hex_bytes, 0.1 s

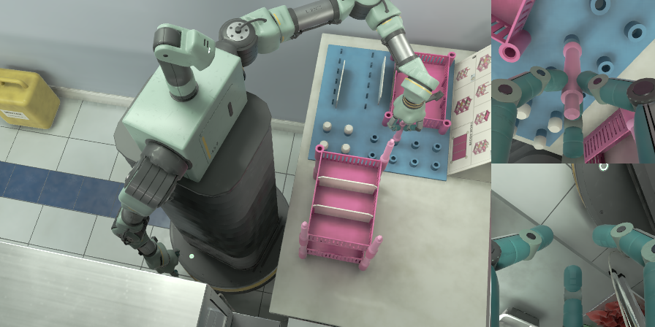R -452 1949 420, 0 100 8, 100 0 -1, 40, tips 0 -28 147, 24 14 147, -24 14 147. L 358 1431 724, 0 100 0, 78 0 -62, 11, tips 0 12 145, 12 -7 145, -12 -7 145. Base. Camera 2428, -8 92 39, 100 8 0

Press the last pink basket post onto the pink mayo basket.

800800800800800800B7B8008008008008008008008008007837BE7037FA800854CE3800800800800800800800800800800800800
